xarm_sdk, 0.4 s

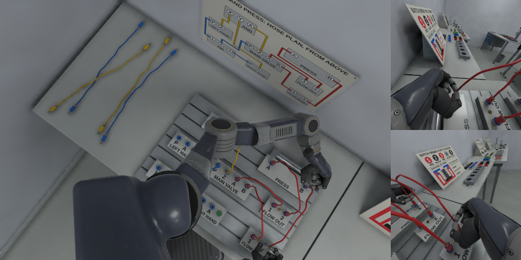R 356 35 82, 35 63 -69, 88 -48 0, 0, tips 18 37 107, 19 51 108, 6 43 74, -10 40 66, -21 39 60. L 522 204 81, -36 -64 -68, -87 50 -1, 0, tips 18 -38 106, 19 -51 108, 6 -44 74, -10 -40 66, -21 -39 60. Base. Camera 131 215 1237, 3 20 -98, 99 -12 0
right.set_servo_cartesian([356.2, 34.9, 82.0, 179.6, -46.2, 61.6])
right.set_gripper_position(0)
right.move_thumb(18.1, 37.0, 106.9)
right.move_index(19.2, 51.4, 108.2)
right.move_middle(6.4, 43.1, 73.7)
right.move_ring(-10.2, 40.2, 66.0)
right.move_little(-21.4, 38.7, 59.6)
left.set_servo_cartesian([521.6, 204.5, 81.4, -179.3, -47.3, -120.2])
left.set_gripper_position(0)
left.move_thumb(18.1, -37.9, 106.4)
left.move_index(19.3, -51.2, 108.3)
left.move_middle(6.3, -43.6, 74.0)
left.move_ring(-10.2, -40.0, 66.2)
left.move_little(-21.4, -38.7, 59.9)
base.move(0.0, 0.0, 0.0)

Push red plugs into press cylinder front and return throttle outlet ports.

right.set_servo_cartesian([355.8, 33.9, 64.1, 179.8, -45.8, 61.5])
right.move_thumb(19.1, 46.8, 101.1)
right.move_index(21.7, 41.6, 102.5)
right.move_middle(6.4, 43.1, 70.7)
right.move_ring(-10.2, 40.2, 63.0)
right.move_little(-20.4, 38.7, 57.6)
left.set_servo_cartesian([522.3, 202.4, 64.4, -179.7, -47.2, -120.0])
left.move_thumb(19.2, -46.0, 101.1)
left.move_index(21.3, -41.7, 102.1)
left.move_middle(6.3, -43.7, 70.0)
left.move_ring(-10.2, -40.1, 62.3)
left.move_little(-20.5, -39.6, 55.9)
base.move(0.0, -0.1, 0.0)
